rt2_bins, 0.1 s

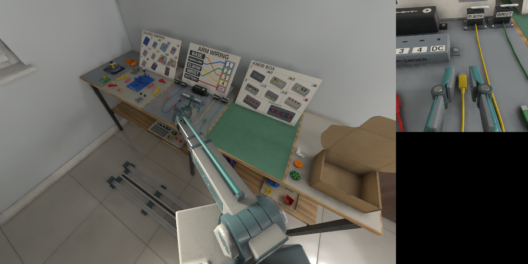R 785 10 841, 63 -65 -42, -72 -70 0, 20. Base. Camera 29 156 1561, 60 -11 -79, -19 -98 0

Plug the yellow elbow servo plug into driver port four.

0 128 128 124 128 128 128 201 128 128 128
